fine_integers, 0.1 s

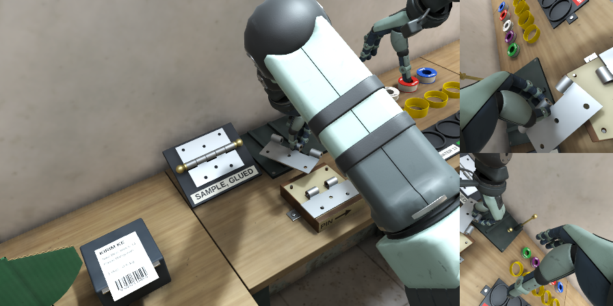R 450 -63 257, 0 0 -100, 100 0 0, 81, tips 13 -10 103, 18 89 104, 3 90 105, -11 90 102. L 537 66 83, -9 24 -97, -35 90 26, 9, tips 12 -28 104, 19 -49 105, 5 -49 105, -8 -37 47. Base. Camera -7 477 646, 69 -32 -65, -50 -86 -10
44961,-6311,25728,-22205,-22207,27,8060,1254,-1034,10330,1775,8897,10428,331,8961,10529,-1055,8989,10218,53698,6648,8308,5667,-30184,-4021,925,1241,-2753,10391,1893,-4933,10544,478,-4942,10464,-837,-3653,4664,0,0,0

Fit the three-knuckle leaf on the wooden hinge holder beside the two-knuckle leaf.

44929,-6320,25743,-22214,-22217,27,8060,1251,-1032,10330,1776,8896,10428,329,8961,10529,-1056,8988,10219,51870,6875,8440,1134,-30971,-4127,0,1411,-4967,9489,1727,-3668,10051,445,-3994,9987,-836,-3662,4667,-1,2,4
